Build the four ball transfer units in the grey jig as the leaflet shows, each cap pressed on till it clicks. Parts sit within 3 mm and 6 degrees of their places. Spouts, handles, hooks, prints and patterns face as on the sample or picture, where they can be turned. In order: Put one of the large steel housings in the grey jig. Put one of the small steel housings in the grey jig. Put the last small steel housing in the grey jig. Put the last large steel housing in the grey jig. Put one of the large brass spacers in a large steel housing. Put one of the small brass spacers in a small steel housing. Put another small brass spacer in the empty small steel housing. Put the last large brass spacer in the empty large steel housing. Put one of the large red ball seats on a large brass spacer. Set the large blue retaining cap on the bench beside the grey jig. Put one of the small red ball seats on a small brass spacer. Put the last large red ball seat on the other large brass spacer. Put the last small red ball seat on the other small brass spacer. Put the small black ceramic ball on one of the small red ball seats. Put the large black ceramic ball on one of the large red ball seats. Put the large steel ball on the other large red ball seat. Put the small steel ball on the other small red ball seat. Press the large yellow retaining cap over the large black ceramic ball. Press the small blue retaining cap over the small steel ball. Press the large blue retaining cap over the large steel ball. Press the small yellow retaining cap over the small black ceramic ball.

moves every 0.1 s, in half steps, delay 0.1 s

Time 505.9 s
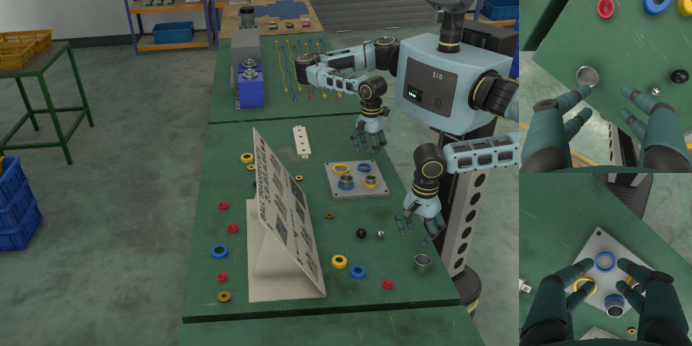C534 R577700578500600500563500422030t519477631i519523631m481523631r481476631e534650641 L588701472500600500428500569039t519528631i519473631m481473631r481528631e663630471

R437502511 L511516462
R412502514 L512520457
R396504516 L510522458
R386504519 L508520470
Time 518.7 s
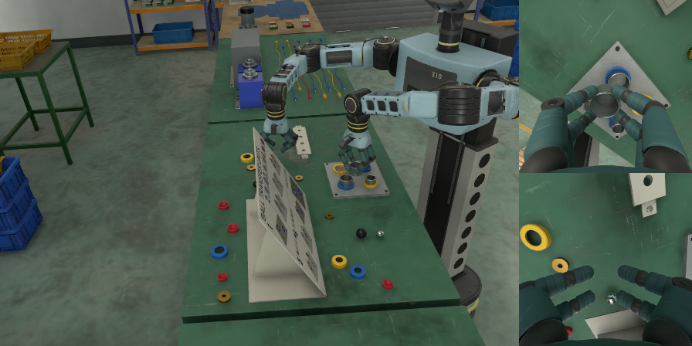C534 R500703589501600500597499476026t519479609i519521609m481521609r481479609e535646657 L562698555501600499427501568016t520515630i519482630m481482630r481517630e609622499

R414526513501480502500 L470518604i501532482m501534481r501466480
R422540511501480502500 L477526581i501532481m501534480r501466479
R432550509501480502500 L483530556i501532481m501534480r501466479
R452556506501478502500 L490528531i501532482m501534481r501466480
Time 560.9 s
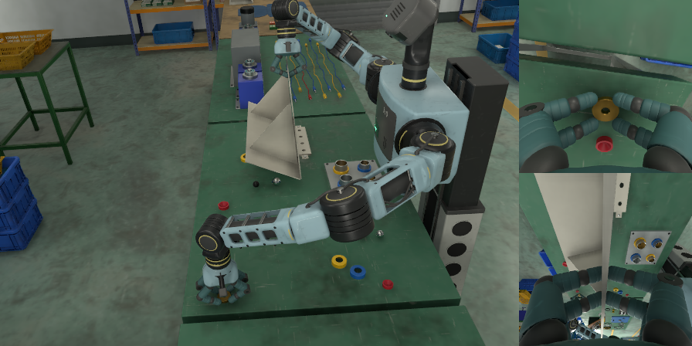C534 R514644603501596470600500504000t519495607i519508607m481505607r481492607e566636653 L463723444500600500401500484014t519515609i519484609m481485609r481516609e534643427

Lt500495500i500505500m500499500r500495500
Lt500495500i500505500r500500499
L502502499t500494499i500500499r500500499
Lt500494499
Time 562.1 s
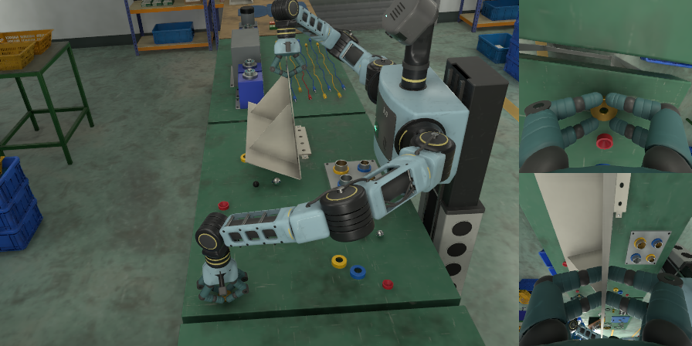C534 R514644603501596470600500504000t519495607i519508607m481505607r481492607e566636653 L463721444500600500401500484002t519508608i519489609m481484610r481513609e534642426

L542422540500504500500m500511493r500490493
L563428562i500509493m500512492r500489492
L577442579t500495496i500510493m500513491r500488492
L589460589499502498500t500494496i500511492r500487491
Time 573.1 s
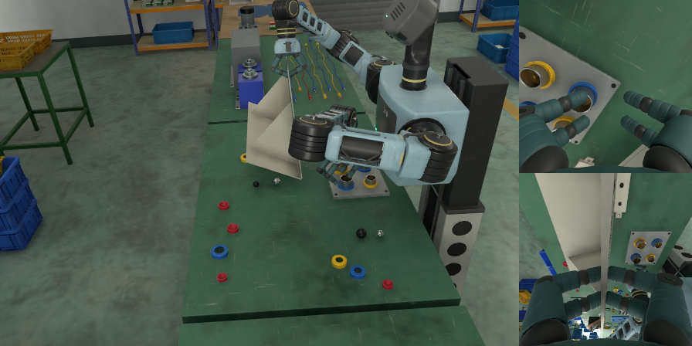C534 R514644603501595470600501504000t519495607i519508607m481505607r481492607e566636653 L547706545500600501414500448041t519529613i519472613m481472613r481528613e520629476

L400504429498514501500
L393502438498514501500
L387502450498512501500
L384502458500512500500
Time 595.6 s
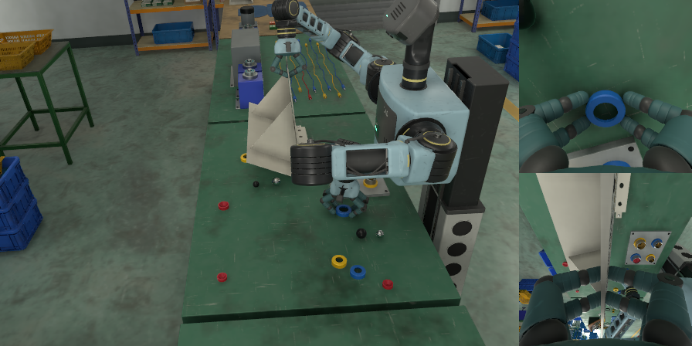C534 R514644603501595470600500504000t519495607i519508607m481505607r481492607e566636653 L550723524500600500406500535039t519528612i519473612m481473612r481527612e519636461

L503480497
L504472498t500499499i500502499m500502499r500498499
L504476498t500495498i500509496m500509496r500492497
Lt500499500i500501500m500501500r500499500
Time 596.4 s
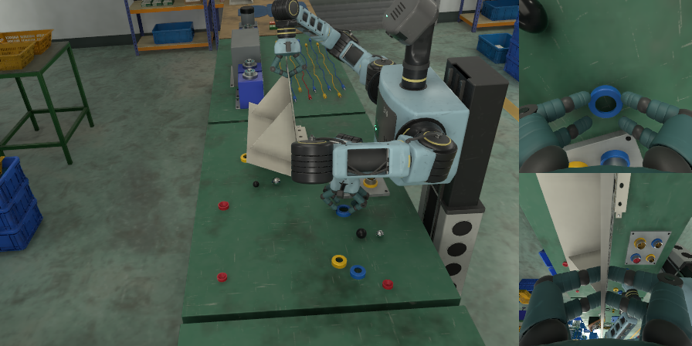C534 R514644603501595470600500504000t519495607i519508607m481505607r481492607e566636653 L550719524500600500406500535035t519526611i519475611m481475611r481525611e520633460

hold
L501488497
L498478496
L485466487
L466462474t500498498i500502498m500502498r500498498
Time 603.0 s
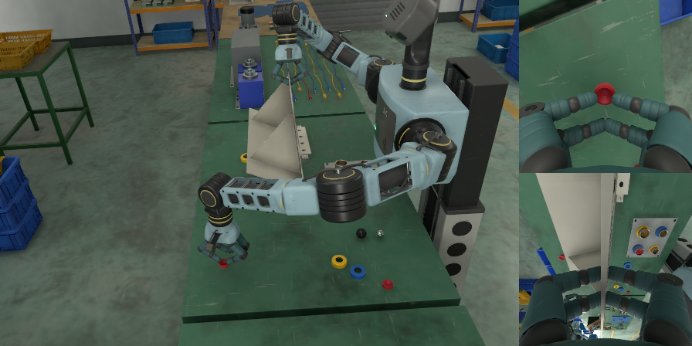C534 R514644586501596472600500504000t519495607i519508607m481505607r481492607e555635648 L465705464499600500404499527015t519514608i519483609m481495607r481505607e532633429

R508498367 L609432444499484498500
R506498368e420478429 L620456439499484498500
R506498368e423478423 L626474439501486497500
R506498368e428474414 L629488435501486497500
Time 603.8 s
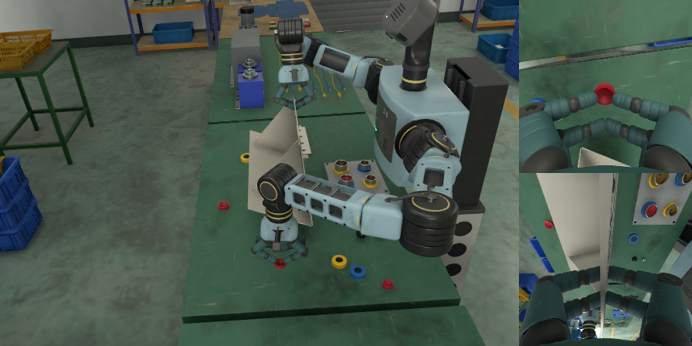C534 R515644542502596472600499504000t519495607i519508607m481505607r481492607e529628623 L502691445498600501401498510015t519515609i519484609m481495607r481505607e568634404

R505498370 L630500437498484496500
R505500370e472474390 L628500438498484496500
R505504370e480476388 L623500442501484497500
R506510372e488482391 L611502450501486497500
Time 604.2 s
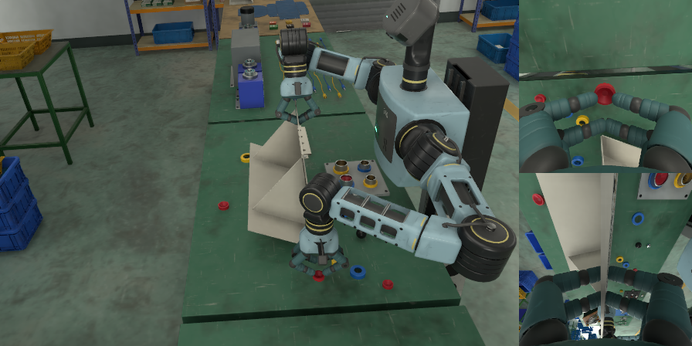C534 R516645520502596472600499504000t519495607i519508607m481505607r481492608e522624605 L522691434499600501400499501015t519515609i519484609m481495607r481505607e592646401

R504520378e495488392 L595502457498486496500e605536534
R502530394 L573500467498488496500e579514528
R502538418 L553498476498490496500e556498521
R502542446 L534498487499492498500e533492514
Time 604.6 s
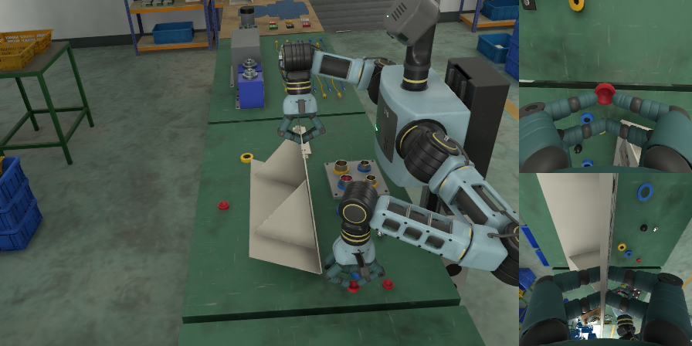C534 R516648497502596472600499504000t519495607i519508607m481505607r481492607e521621584 L540692425499600501400499492015t519515609i519484609m481495607r481505607e613654407

R502536475 Le520496506
R500530491
R501524502
R495520502
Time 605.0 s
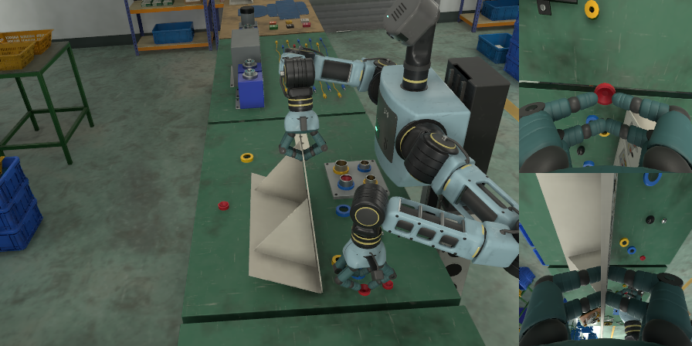C534 R517654492502596471600500504000t519495607i519508607m481505607r481492608e520623581 L542692424499600501401499490015t519515609i519484609m481495607r481505607e616653408

R486514502
R470512501
R452512500
R435514501
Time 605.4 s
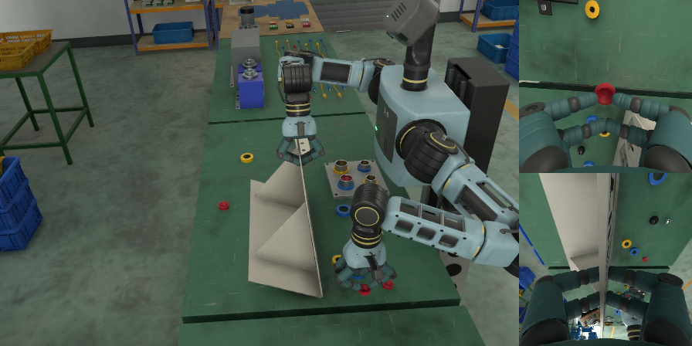C534 R514657492502595470600500504000t519495607i519508607m481505607r481492607e520625581 L543692424500600500401500490015t519515609i519484609m481495607r481505607e616653408

R423518500
R417524500
R416530498m500483480r501515489
R423532500i500482480r501516488e502510475
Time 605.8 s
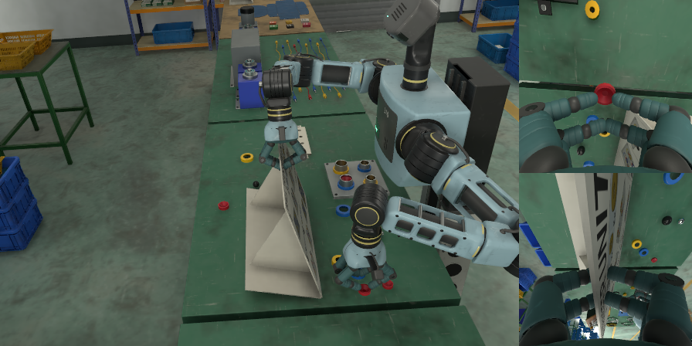C534 R502660491503596470600498503000t519495608i519509607m481505607r481491609e520628579 L543692424500600500401500490015t519515609i519484609m481495607r481505607e616653408

R434530499r501517486e503508477
R452524500t500506495i500489491m500491491r500510493e503504481
R472516502t500501499i500500501m500500501r500501499 L503498501
Rt500499499i500502500m500503501r500499499
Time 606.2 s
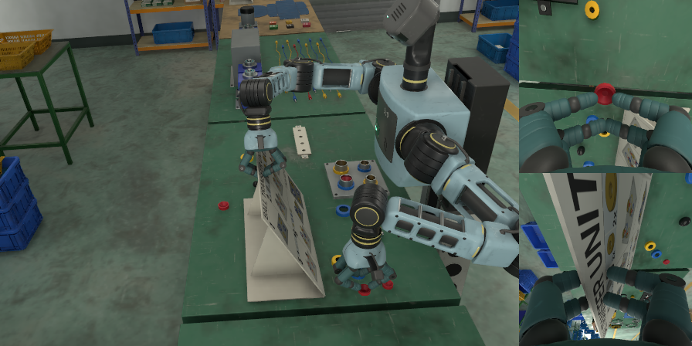C534 R490665491503596471600498503000t519494610i519509607m481504606r481489610e520630575 L542692424500600500401500490015t519515609i519484609m481495607r481505607e616653408

Rt500497499i500504501m500505501r500497499
Rt500488499i500511501m500512501r500491498
Rt500478502i500523508m500521505r500481503
Rt500482503i500521508m500518505r500486502
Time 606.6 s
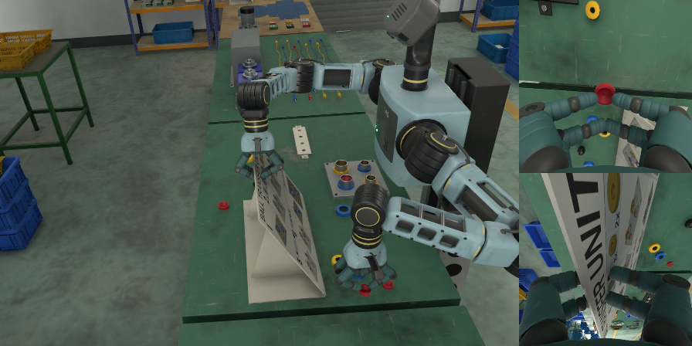C534 R489666491502596471600499503009t519489609i519514607m481510607r481485610e520630575 L543692424500600500401500490015t519515609i519484609m481495607r481505607e616653408

R505498502t500490502i500509503 Lt500493496i500513490
Rt500498501i500500499
hold
hold
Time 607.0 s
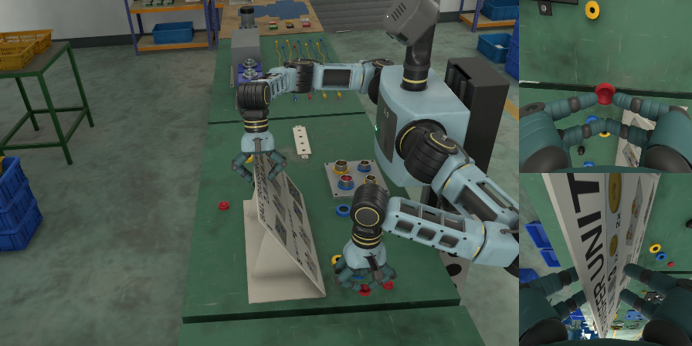C534 R489666491501596471600500504040t519472612i519529613m481527612r481472612e520630575 L543692424500600500401500490015t519515609i519484609m481495607r481505607e616653408

hold
hold
hold
R499494503
R495486502
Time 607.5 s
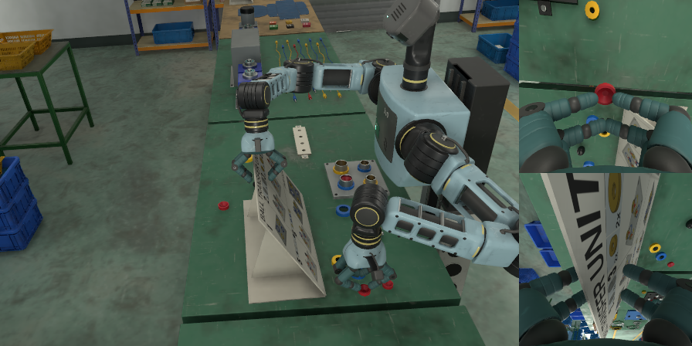C534 R489666491501596471600500504039t519472612i519528612m481527612r481472612e520630575 L543692424500600500401500490015t519515609i519484609m481495607r481505607e616653408

R492472501
R490458502
R492448501
R495440502
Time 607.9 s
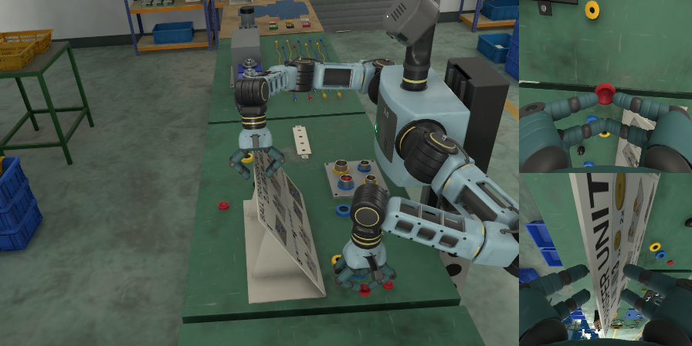C534 R487662491501596471600500504039t519472612i519528612m481527612r481472612e521628573 L542692424500600500401500490015t519515609i519484609m481495607r481505607e616653408

R496440502
R501446502
R503460501
R503476503
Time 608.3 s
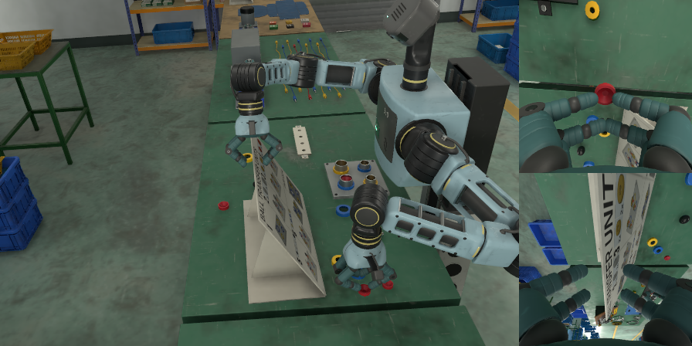C534 R486653491501596471600500504039t519472612i519528612m481527612r481472612e522624570 L543692424500600500401500490015t519515609i519484609m481495607r481505607e616653408

hold
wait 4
L502500504
hold
hold
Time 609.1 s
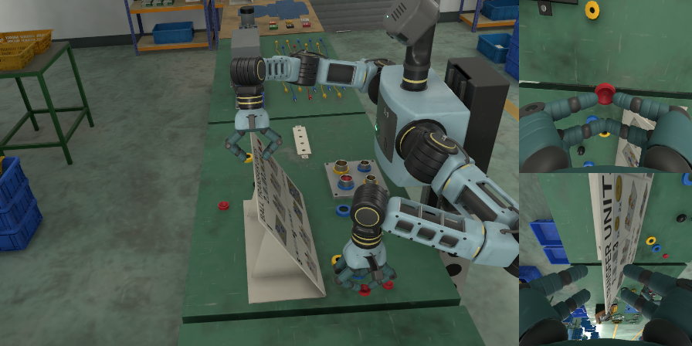C534 R486650491501596471600500504039t519472612i519528612m481527612r481472612e523622569 L543692424500600500401500490015t519515609i519484609m481495607r481505607e616653408

L502498504
hold
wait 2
R503490507500508500500t500499501i500501501m500501501r500499501 L501488502
R502478514503516501500 L502474504500498500500e491490495
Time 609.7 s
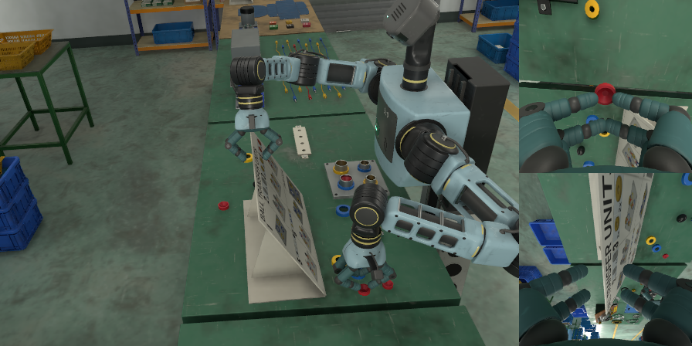C534 R486650491501596471600500504039t519472612i519528612m481527612r481472612e523622569 L542692424500600500401500490015t519515609i519484609m481495607r481505607e616653408

R504462529504528500500m500501501 L497456512499496498500e481472487
R505450546504536500500 L489446525499494498500e471456480
R507446574504542500500 L478446543500492500500e450450477
R507448598506544499500e499470580 L467454559500492500500e436454474
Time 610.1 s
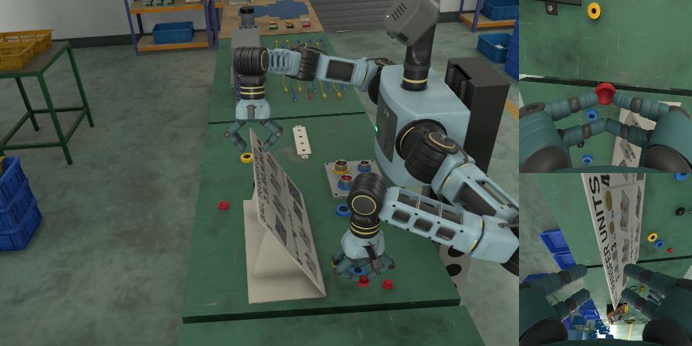C534 R487644495496596473599500488041t519471613i519529613m481528613r481471613e523619572 L541685426500600500401500487015t519515609i519484609m481495607r481505607e613650406

R506458620505544498500e498476597 L460466571500492500500
R507468633507544497500e502484607 L457476574500492500500t500492495i500512492
R509480641506544495500e507494613 L456484577500492500500
R510488643506544495500e513500612 L456490577501492502500
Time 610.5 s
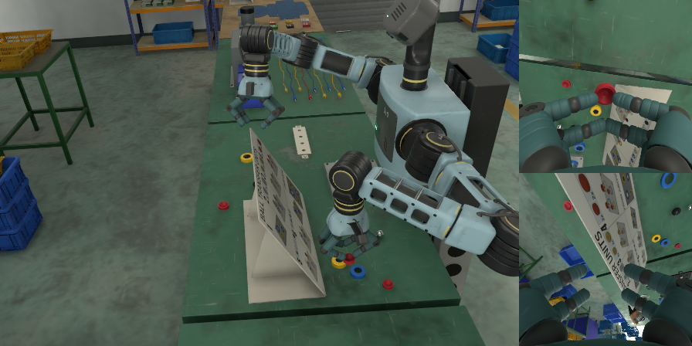C534 R487637514491597477593500463041t519471613i519529613m481528613r481471613e523615588 L534679437500600500402500483015t519515609i519484609m481495607r481505607e601643402

R510496643506546495500e520506612 L457494579501492502500
R510502645506546495500e524510607 L458496578
R510510643506546495500e529516603 L462498581502494499500
R508518644506544495500e537518602 L465500582502492499500
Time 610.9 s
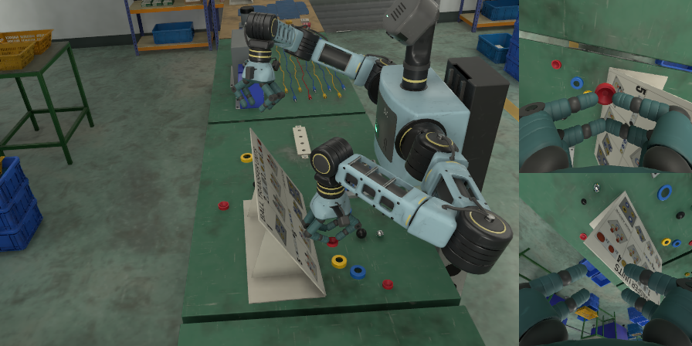C534 R488636538487598483580500440041t519471613i519529613m481528613r481471613e525616607 L527679450500600500402500479015t519515609i519484609m481495607r481505607e585639401

R507524642506544495500 L472500585501492502500
R509530641506544493500 L478498587501492502500
R510538638506544493500 L487498587501492502500
R509544636504544494500 L494498588500492500500e415474534
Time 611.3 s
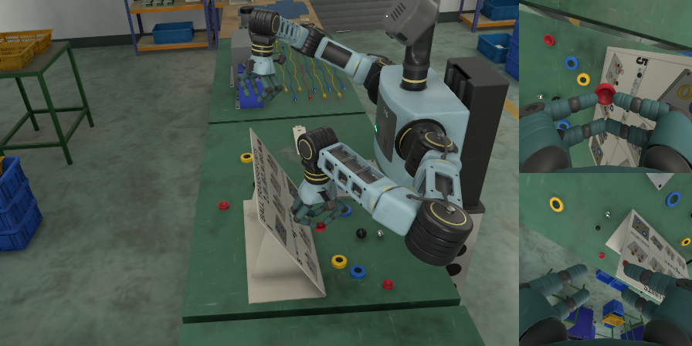C534 R489641564486598489560500420041t519471613i519529613m481528613r481471613e534621627 L522679466500600500404500474015t519515609i519484609m481495607r481505607e566635404

R508552635504546494500 L503500589500492500500e420478536
R509558632504546494500 L512498589501492502500e426474540
R509564627504544494500 L522498587501492502500e429482543
R509568623504544494500 L529498583503492501500e436480544
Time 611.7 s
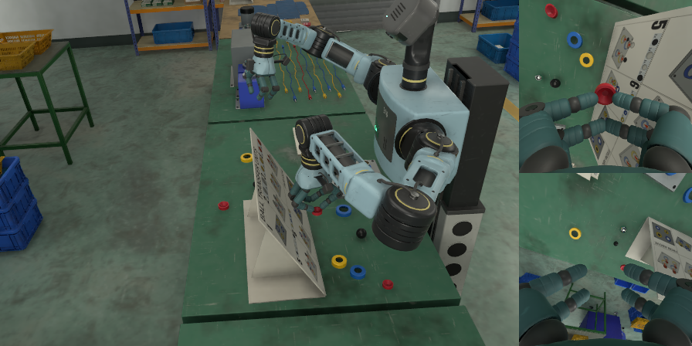C534 R490649583487599494540499408041t519471613i519529613m481528613r481471613e542626638 L522679479500600499405500470015t519515609i519484609m481495607r481505607e555632409

R508570619503544492500 L536500580502494499500
R508572619503544492500 L542500578502494499500
R508572619503546492500 L545500576500492500500
R508572619502546495500 L549502574500492500500
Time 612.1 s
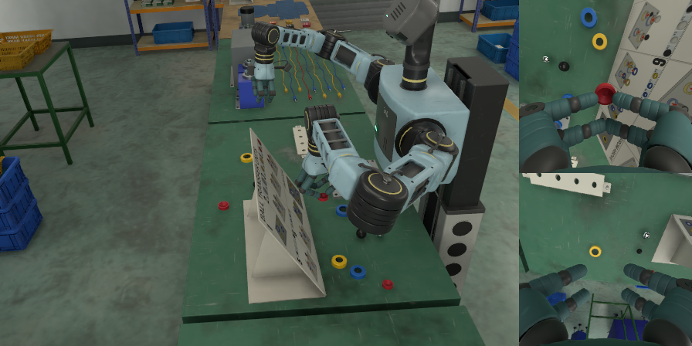C534 R491661603490599497516499401041t519471613i519529613m481528613r481471613e553632647 L528679492500600500406500466015t519515609i519484609m481495607r481505607e545629417

R508572619502544495500 L551506574502492499500
R508572619502544495500 L553510573502492499500
R507572618502544495500 L551518569502492499500
R507572618502544495500 L550526567502492499500
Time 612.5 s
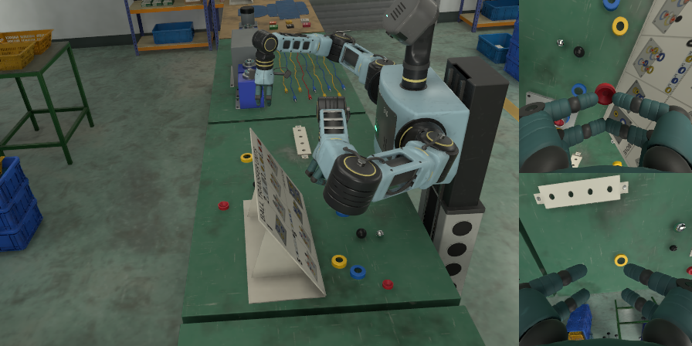C534 R492674624494600500490499401041t519471613i519529613m481528613r481471613e563637652 L536680505500600499408500461015t519515609i519484609m481495607r481505607e535626427

R507570613499544494500 L545540561502494499500
R508566604499544494500 L540552554502494499500
R505554590500546496500 L531560539503494501500
R505544574500544496500 L520564526503492501500
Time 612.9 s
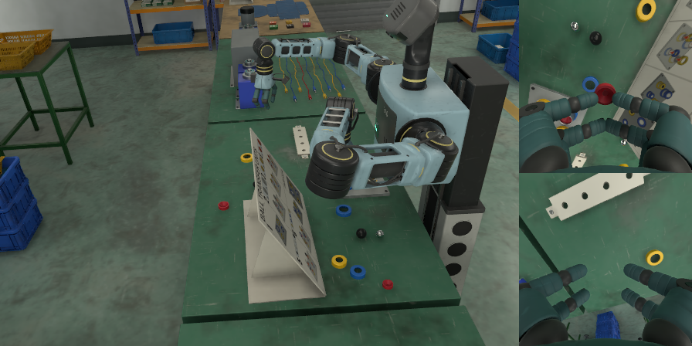C534 R493686642498600500465499406041t519471613i519529613m481528613r481471613e570639654 L543687515500600499410500457015t519515609i519484609m481495607r481505607e527626440

R504530553500538496500 L514554511
R504520533499530498500 L508540503502496499500
R503510516 L504522498500498500500
R502504505500508500500
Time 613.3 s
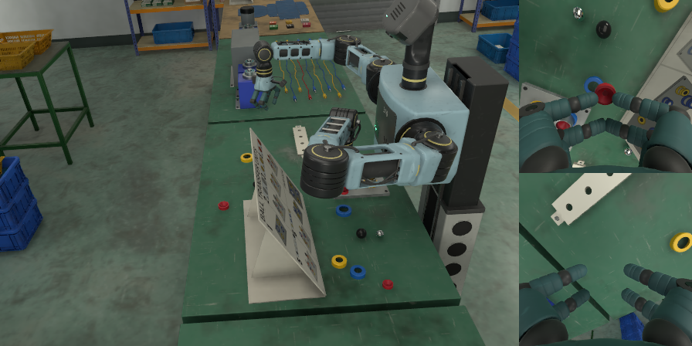C534 R494691652500600500446500416041t519471613i519529613m481528613r481471613e570640654 L545695518500600500411500455015t519515609i519484609m481495607r481505607e524629445

hold
R502498499
hold
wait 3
R502496495 L502500495
